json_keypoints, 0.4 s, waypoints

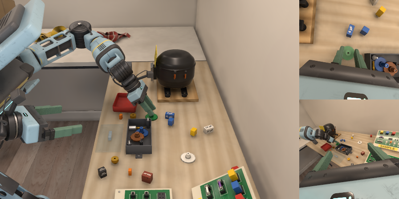R 444 -110 280, 66 69 -29, 73 -69 3, 110. L 604 317 38, 57 -2 -82, -3 -100 0, 32. Base. Camera 761 -724 742, -13 84 -53, 99 15 -1
{"right": {"points": [364.2, -192.6, 314.9, 396.5, -65.2, 278.3, 491.0, -154.4, 281.8]}, "left": {"points": [536.0, 319.1, 136.4, 603.4, 291.0, 37.7, 604.9, 343.0, 37.6]}, "base": [0.0, 0.0, 0.000]}

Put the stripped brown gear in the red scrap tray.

{"right": {"points": [364.0, -192.7, 314.7, 396.4, -65.3, 278.1, 490.8, -154.6, 281.5]}, "left": {"points": [528.4, 278.0, 191.0, 591.8, 247.8, 91.2, 597.2, 292.4, 91.2]}, "base": [0.1, 0.1, 0.000]}
